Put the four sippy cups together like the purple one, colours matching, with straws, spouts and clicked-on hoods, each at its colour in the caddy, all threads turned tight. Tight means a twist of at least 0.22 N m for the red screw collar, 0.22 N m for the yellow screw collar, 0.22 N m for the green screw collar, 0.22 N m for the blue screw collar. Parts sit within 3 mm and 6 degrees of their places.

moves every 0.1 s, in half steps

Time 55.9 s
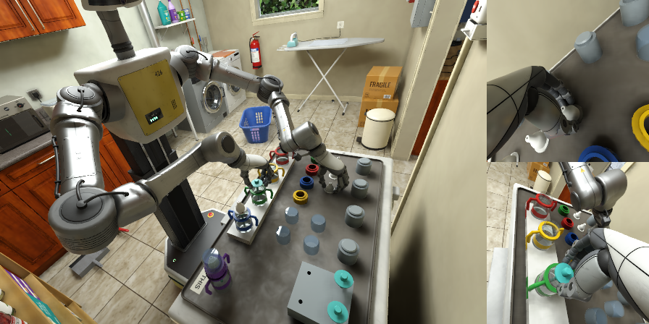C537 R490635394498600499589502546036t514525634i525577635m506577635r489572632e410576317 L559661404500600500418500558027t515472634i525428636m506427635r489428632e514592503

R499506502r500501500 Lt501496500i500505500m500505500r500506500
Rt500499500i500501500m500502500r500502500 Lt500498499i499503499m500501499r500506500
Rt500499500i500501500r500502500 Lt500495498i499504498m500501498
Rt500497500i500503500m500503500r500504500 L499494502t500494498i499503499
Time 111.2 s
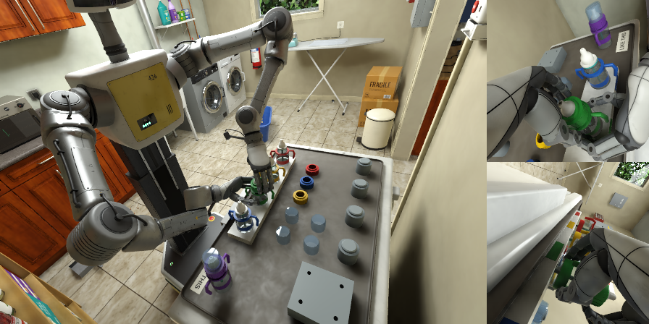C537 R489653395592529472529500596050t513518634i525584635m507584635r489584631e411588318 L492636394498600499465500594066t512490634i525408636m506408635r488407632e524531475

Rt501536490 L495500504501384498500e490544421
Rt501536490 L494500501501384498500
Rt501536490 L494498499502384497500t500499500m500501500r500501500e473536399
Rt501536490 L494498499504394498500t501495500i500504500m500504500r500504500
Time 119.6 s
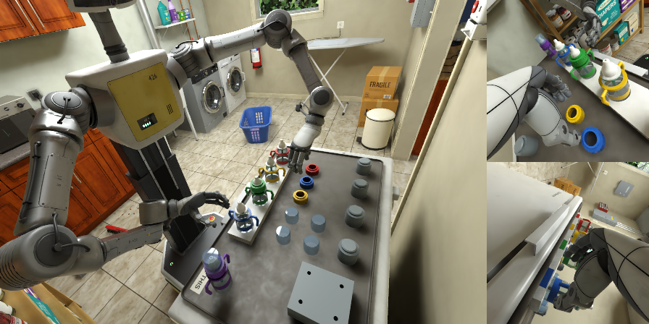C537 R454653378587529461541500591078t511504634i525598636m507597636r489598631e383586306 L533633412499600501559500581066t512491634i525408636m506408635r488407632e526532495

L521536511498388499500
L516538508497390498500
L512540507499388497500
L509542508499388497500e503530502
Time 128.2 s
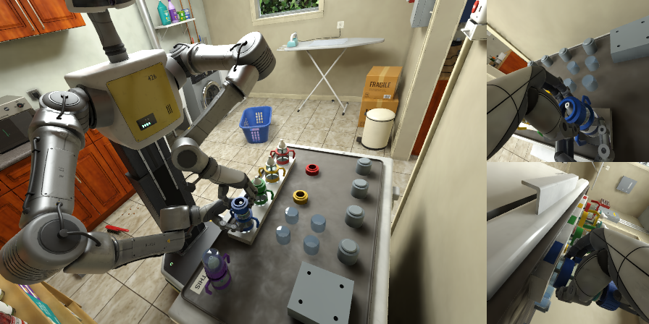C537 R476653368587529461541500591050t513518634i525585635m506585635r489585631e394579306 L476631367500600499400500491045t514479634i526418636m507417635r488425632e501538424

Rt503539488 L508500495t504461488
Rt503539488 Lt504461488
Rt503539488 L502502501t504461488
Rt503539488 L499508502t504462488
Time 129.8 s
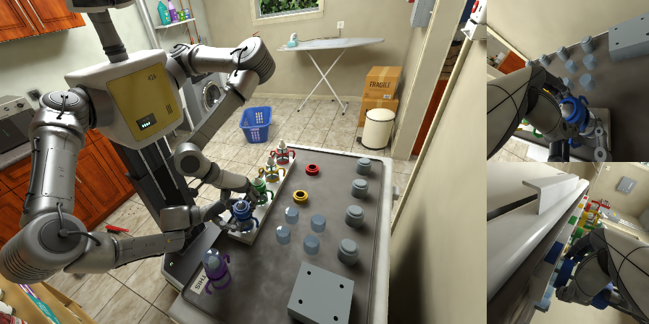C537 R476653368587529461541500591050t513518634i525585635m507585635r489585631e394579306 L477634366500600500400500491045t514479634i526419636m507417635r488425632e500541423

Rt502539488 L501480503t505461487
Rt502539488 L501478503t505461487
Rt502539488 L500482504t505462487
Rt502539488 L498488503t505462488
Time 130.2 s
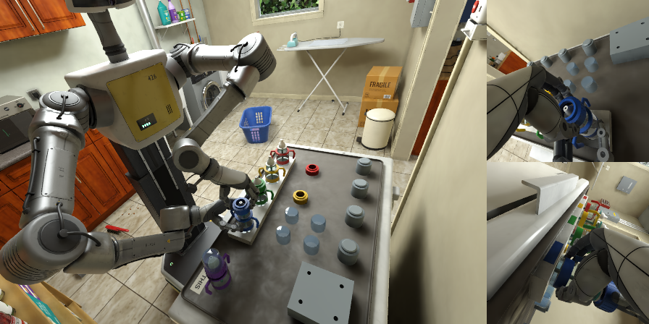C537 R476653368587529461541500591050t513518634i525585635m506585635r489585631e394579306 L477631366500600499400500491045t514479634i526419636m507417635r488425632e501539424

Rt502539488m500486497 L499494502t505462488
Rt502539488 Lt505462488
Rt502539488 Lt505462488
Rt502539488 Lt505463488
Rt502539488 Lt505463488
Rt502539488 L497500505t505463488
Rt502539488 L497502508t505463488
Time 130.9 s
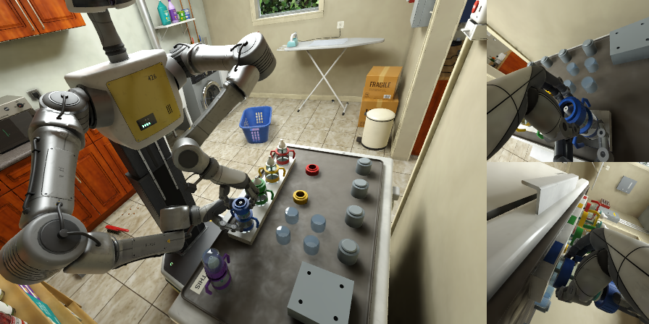C537 R476653368587529461541500591050t513518634i525585635m507585635r489585631e394579306 L477630366500600499400500491045t514479634i526419636m507417635r488425632e501539424

Rt502539488 L499508506t505463488
Rt502539488 L501514503t505463488e496506495
Rt502539488 L499516502t505463488
Rt502539488r501493499 L499516502t505463488
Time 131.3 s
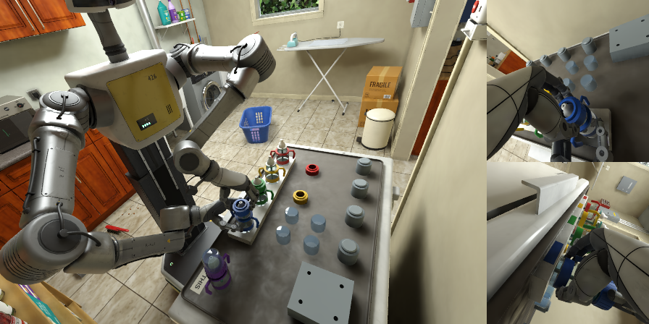C537 R476653368587529461541500591050t513518634i525585635m507585635r489585631e394579306 L477633366500600499400500491045t514479634i526419635m507417635r488425632e500540423

Rt502539488 L500514504t505463488i496523494
Rt502539488i498478495 L500516504t506462488
Rt502539488 Lt506461487i497524494
Rt502539488 Lt506460487
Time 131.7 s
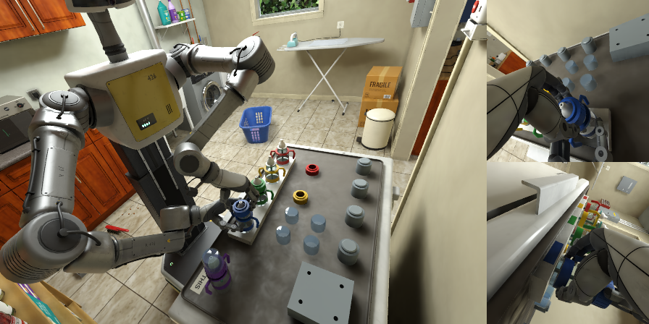C537 R476653368587529461541500591050t513518634i525584635m507585635r490585631e394579306 L477634366501600499400501491045t514480634i524419635m506418635r488425632e500541423

Rt502539488 Lt506460487
Rt502539488 Lt506460487
Rt502539488 Lt506460487
Rt502539488 L499500502t506460487
Rt502539488 L499490502t506460487
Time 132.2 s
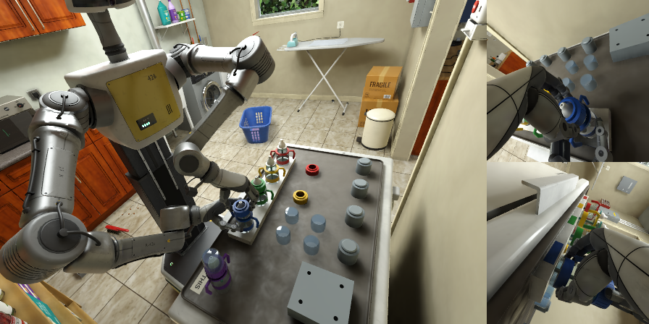C537 R476653368587529461541500591050t513518634i525584635m507585635r490585631e394579306 L477634366501600499400501491045t514480634i525419635m506418635r488425632e500540423

Rt502539488 L501482503t506460487
Rt502539488 L500478504t506460487
Rt502539488 L500482504t506460487
Rt502539488 L498488503t506460487
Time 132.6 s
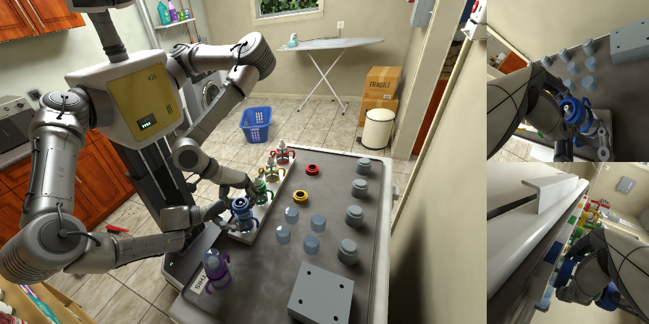C537 R476653368587529461541500591050t513518634i525584635m507585635r490585631e394579306 L477630366500600499400500491045t514480634i525419635m506418635r488425632e501538424

Rt502539488 L499494502t505460487
Rt502539488 Lt505460487
Rt502539488 Lt505460487
Rt502539488 Lt505460487
Rt502539488 Lt505460487
Rt502539488 L501500503t505460487
Rt502539488 L502502504t505460487
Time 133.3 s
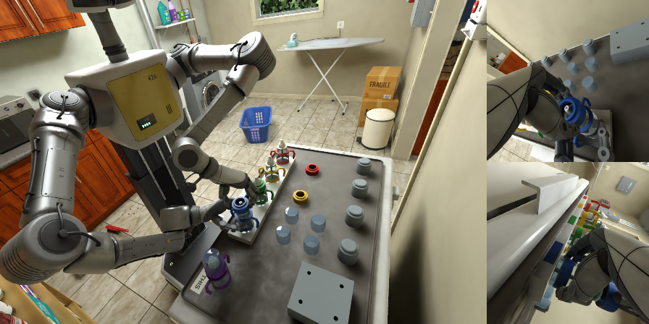C537 R476653368587529461541500591050t513518634i525584635m507585635r490585631e394579306 L477630366500600499400500491045t514480634i525419635m506418635r488425632e501538424

Rt502539488 L502510504t505460487
Rt502539488 L501514503t505460487
Rt502539488 L499518502t505460487
Rt502539488 L499518502t505460487
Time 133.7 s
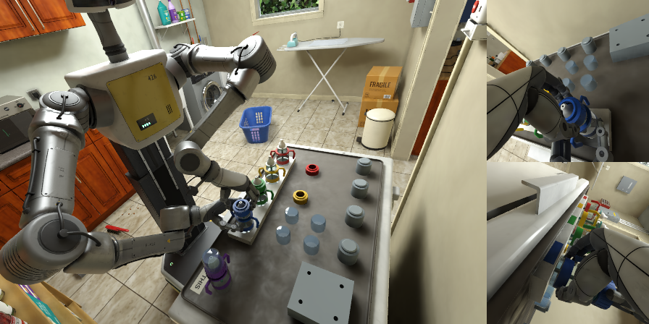C537 R476653368587529461541500591050t513518634i525584635m507585635r490585631e394579306 L477633366500600500400500491045t514480634i525419635m506418635r488425632e501540424

Rt502539488 L501514503t505460487
Rt502539488 L501508503t505460487
Rt502539488 L500504504t505460487
Rt502539488 Lt505460487
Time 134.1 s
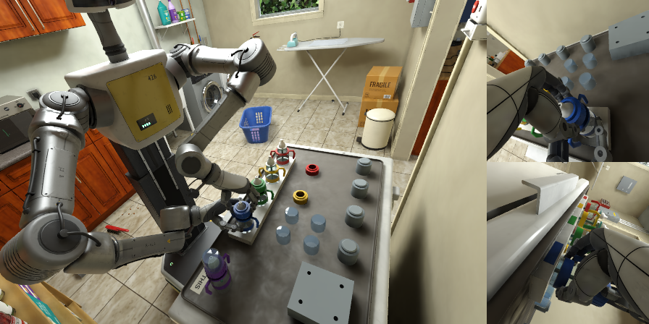C537 R476653368587529461541500591050t513518634i525584635m507585635r490585631e394579306 L477636366500600500400500491045t514480634i525419635m506418635r488425632e501542424

R499498502t502539488 Lt505461487
Rt502539488 Lt505461487
Rt501539488 L501498503500506500500t505461487
Rt501539488 L501500503501534498500t505460487e508488510
Rt501539488 L501502503499564497500t505460487
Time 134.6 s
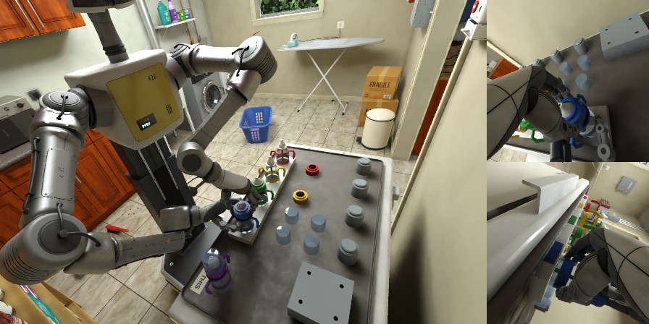C537 R476653368587529461541500591050t513518634i525585635m507585635r490585631e394579306 L477636366500600500400500507045t514480634i525419635m506418635r488425632e502541425

Rt501539488 L500502504498592499500t505460487e535472545
Rt501539488 L501502506498610499500t505460487e543468560
Rt501539488 L501502506498616499500t505460487
Rt501539488i498478496 L501502506498618499500t505460487e549482580
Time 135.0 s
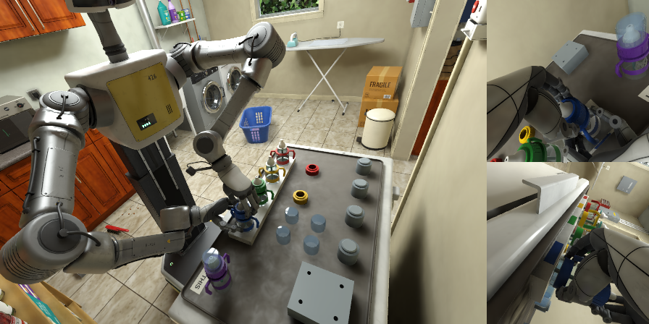C537 R476653368587529461541500591050t513518634i525584635m507585635r490585631e394579306 L477636366500600501433499574045t514480634i525419635m506418635r488425632e510535436

Rt501539488 L501500506497618501500t505460487e543482579
Rt502539488 L501500503497618501500t505460487
Rt501539488 L501500503497618501500t505461487
Rt501538489r499494499 L502500504497618501500t505461487
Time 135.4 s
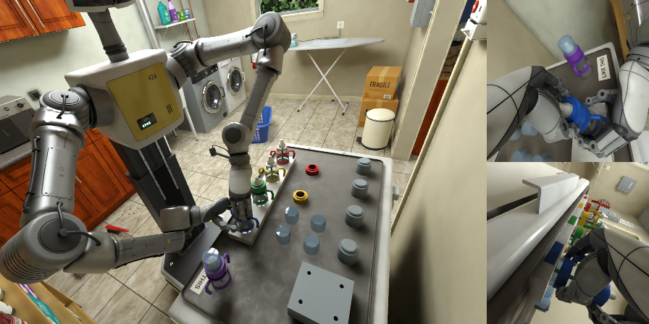C537 R476653368587529461541500591050t513518634i525584636m507585635r490585631e394579306 L477636367500600501512499599045t514480634i525419635m506418635r488425632e516530448

Rt501538489i498479496m499487497 L502502504497618501500t505461487
Rt501537489i498480496 L502500501497618501500t505461487
Rt501536490 L501500503499618502500t505461487e479516454
Rt501536490i498481496m500488497 L501502503499618502500t505461487
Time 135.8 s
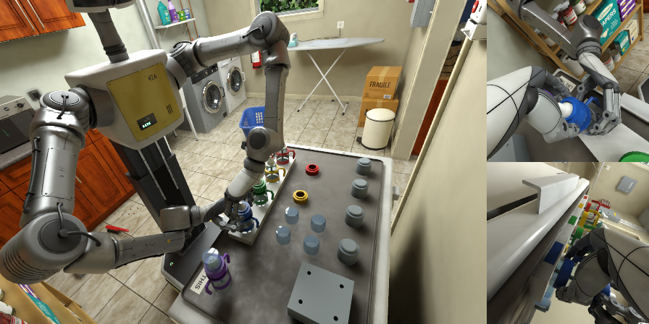C537 R476653368587529461541500591050t513518634i525584636m507585635r489585631e394579306 L477636367500600499582500557045t514479634i525418635m506418636r488425632e514529444

Rt501536490 L501502503500616500500t505461487
Rt501535490 L499502502500616500500t504461487
Rt501536490 L499502502501618498500t504461487e443550413
Rt501536490i498480496 L497502501501618498500t504461487e440560418
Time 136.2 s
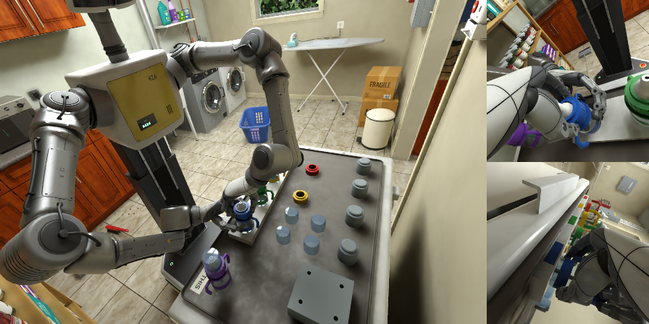C537 R476653368587529461541500591050t513518634i525584636m507585635r489585631e394579306 L478636366499600498599500486045t514479634i525418635m506418636r488425632e505536429

Rt501537489m500487497e502500501 L499502502501616498500t504461487e443568429
Rt501537489 L499502502502616497500t504461487
Rt501537490i499480496 L499502502502618497500t504461488
Rt501537490m499487497 L496502502500618496500t504461487e433508442
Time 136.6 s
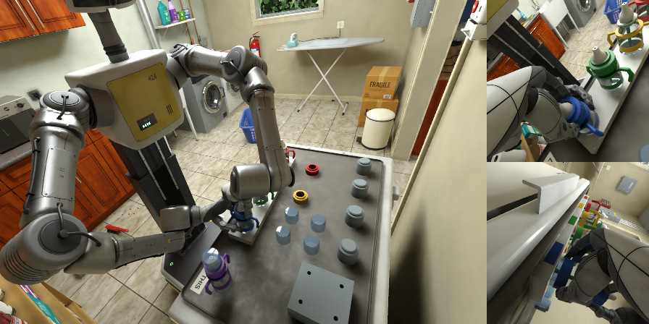C537 R476653368587529461541500591050t513518634i525584636m507585635r489585631e394579306 L477636366499600499546500411045t514479634i525419635m506418635r488425632e492543416

Rt500536490 L496502502499618497500t504461488
Rt500536490 L501502503499618497500t504461488
Rt500535490r500495500 L498502503499618497500t504461488
Rt500535490i498481496 L498502503499616497500t504462488i498524494
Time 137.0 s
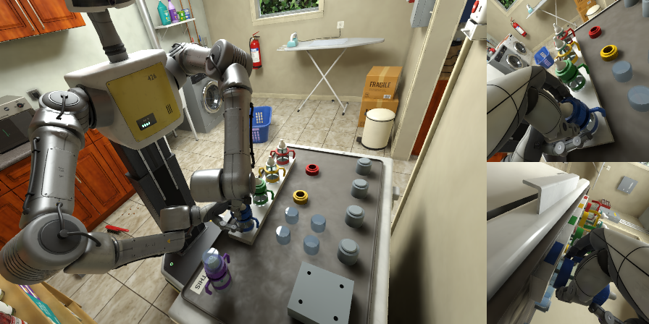C537 R476653368587529461541501591050t513518634i525584636m507585635r489585631e394579306 L477636366499600499464499407045t514480634i525419635m506418635r488425632e483537409

Rt500535490 L498502503499618497500t504461488
Rt500536490i498480496r500494499 L498502503499618497500t504461487e490454501
Rt500536490 L498502503501618498500t504461487
Rt500536490 L500502504500616500500t504462488i497523494e508452517
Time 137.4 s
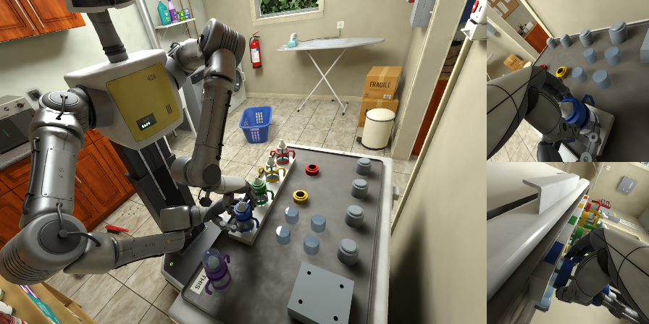C537 R476653368587529461541500591050t513518634i525584636m507585635r489585631e394579306 L477636366500600500406500465045t514480634i525419635m507418635r488425632e480525409

Rt500536490 L499502506500618500500t504461487i497524494e529462530
Rt500536490 L499502506498616499500t503470492i498518496m500511497e545480537
Rt500536490 L500502504498604499500t501489498i500506499m500504499e560498547
Rt500536490 L500502504498584499500t500501500i501500500m500499500e556500546
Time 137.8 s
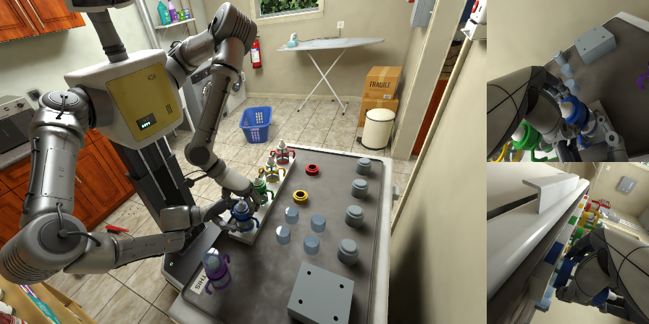C537 R476653368587529461541500591050t513518634i525584636m507585635r489585631e394579306 L477637366499600500409499541047t513481634i526418635m507417635r488425632e488519417

Rt500536490 L500500504498550499500i500499500r500499500
Rt500536490 L498500503m500499500r500498500
Rt500536490 Lt500499500i499499500m500499500r500498500
Rt500536490 Lt500502500i500497500m500497500r500496500
